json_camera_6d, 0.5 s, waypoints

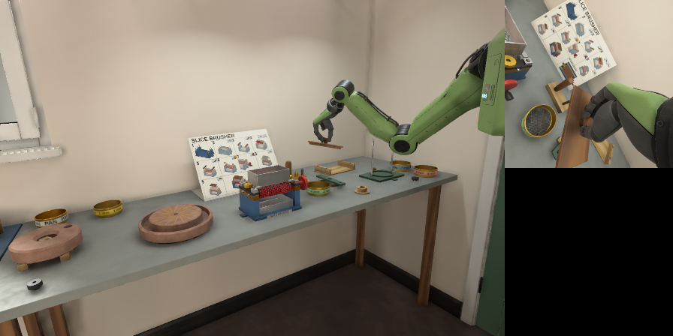R 311 -125 1214, 30 84 45, -72 -11 68, 15, tips 16 30 124, 24 58 125, 6 64 125, -10 43 56. Base. Camera 438, -5 -97 -25
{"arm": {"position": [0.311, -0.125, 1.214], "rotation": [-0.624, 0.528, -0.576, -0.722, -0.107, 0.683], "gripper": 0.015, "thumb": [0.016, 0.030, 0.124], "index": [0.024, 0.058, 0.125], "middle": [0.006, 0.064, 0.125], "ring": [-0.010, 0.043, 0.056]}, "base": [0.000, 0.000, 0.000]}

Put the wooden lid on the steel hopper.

{"arm": {"position": [0.286, -0.145, 1.197], "rotation": [-0.553, 0.546, -0.629, -0.794, -0.115, 0.598], "gripper": 0.000, "thumb": [0.017, 0.048, 0.119], "index": [0.022, 0.051, 0.123], "middle": [0.006, 0.054, 0.121], "ring": [-0.010, 0.042, 0.056]}, "base": [0.000, 0.000, 0.000]}
